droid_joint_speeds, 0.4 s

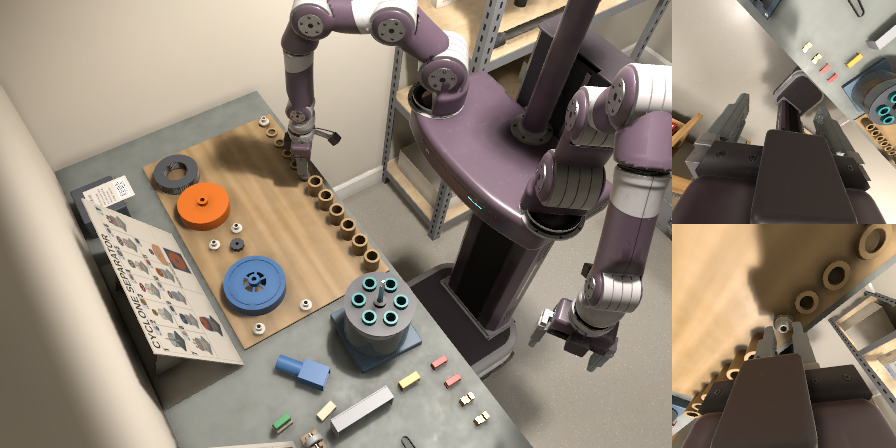R joints 40 48 33 98 2 1 -6, 305 -392 58, 0 0 -100, -58 -81 0, 26. L joints 52 -1 25 120 0 35 -20, 234 410 321, 0 1 -100, 53 -85 0, 94. Torso joints 851. Base. Camera 806 540 1313, -31 -47 -82, -85 53 1

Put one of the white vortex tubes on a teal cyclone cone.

[0.00, 0.25, -0.17, 0.00, -0.11, -0.09, 0.11, 0.73, 0.00, -0.01, 0.02, -0.01, 0.00, 0.00, 0.00, 0.00, 0.000, 0.000, 0.000, 0.000]
